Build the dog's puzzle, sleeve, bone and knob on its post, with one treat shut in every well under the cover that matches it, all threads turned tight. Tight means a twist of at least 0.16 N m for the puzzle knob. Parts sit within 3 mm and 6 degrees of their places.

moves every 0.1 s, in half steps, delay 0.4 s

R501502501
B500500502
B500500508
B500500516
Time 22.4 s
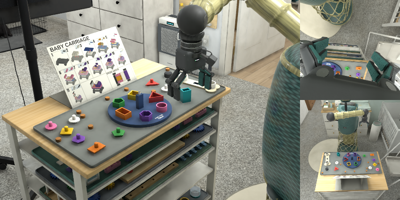C529 R525640519500600501418500442112e583581624

B500500524
B500500531
R500502500 B500500538
B500500545
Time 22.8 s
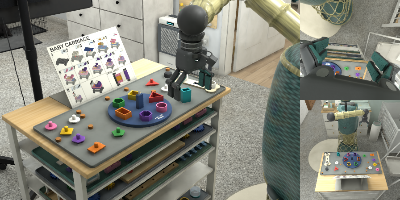C529 R525639517500600501419500441112e582581624

R500502500 B500500552
B500500558
R501502499 B500500564
B500500569
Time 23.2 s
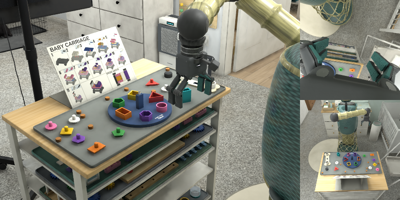C529 R524640506499600501426500433112e572581618

B500500573
B500500577
B500500580
B500500580
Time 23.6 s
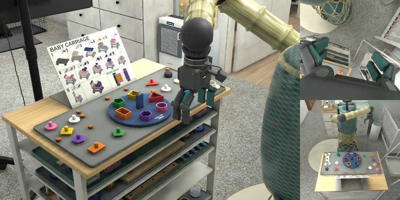C529 R525640485500600501439501421112e554581606

B499500582
B500500584
B501500584
B500500584
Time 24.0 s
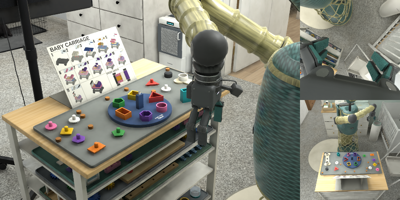C529 R530640464500600500456500410112e536579589

B500500581
B500500579
B500500576
B500500573
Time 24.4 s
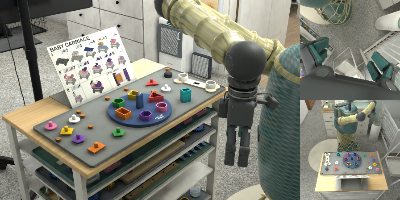C529 R548640437499600500483500401112e518579561

B500501568
B500501563
B500501557
B500501551
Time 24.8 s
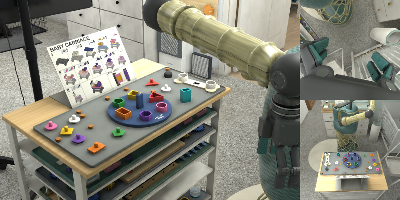C529 R568639420499600500507500400112e509578533

B500501545
B500501539
R500502500 B500501531
B499501524
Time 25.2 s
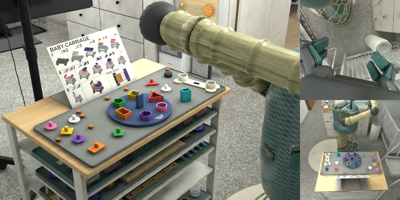C529 R582640409499600500523501403112e506579508

R501498507 B499501517
B499500509
B505500503
B517500500
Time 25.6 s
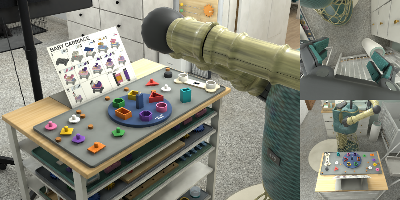C529 R595640403499600500535500406112e507578494

R497502500 B532500498
B544500495
B551500495
B554499496
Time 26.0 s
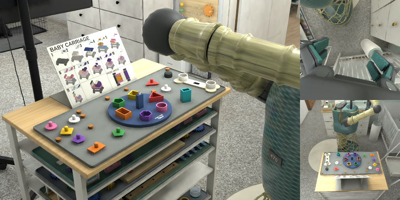C529 R597640403499600500538500407112e507578489

B551499497
R497494511 B541500499
B528500500
hold
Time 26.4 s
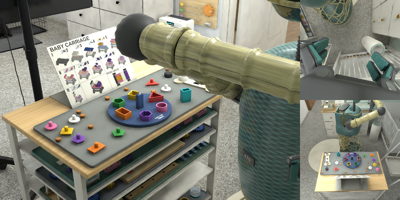C529 R578640396499600500537500407112e495579476

B503500494
B500500487
B500500475
B500500463
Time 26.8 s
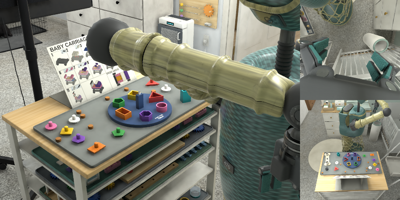C529 R562639391500600499537499407112e478579471

R501502501 B500500452
B499500444
B499499437
B500499429
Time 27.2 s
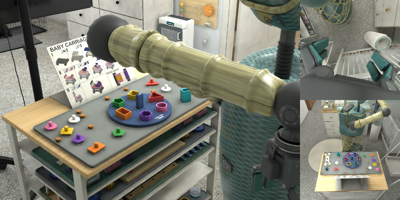C529 R556640392499600500531500405112e477579476

B500499425
R503500500 B500499422
B500499421
B501499421
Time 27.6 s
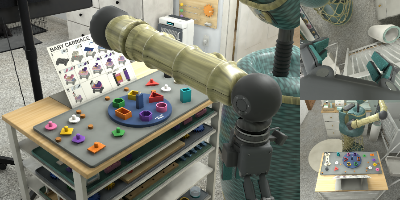C529 R540640402499600500514500401112e476579497

B500499424
B500499429
B500499435
B500499443
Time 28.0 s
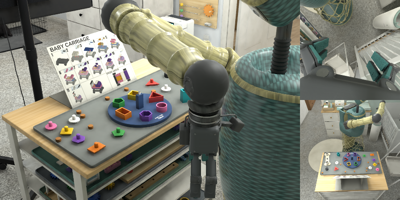C529 R520640418499600500491500400112e480579526

B500499452
B500499461
B499499469
B498499480
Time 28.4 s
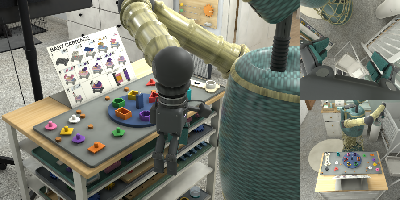C529 R506640437499600500470500405112e489579551

R497494548
hold
hold
hold
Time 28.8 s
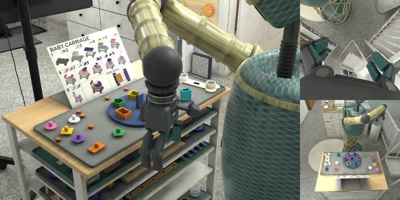C529 R501640441499600502460502408112e497580568

hold
hold
R503498506
hold
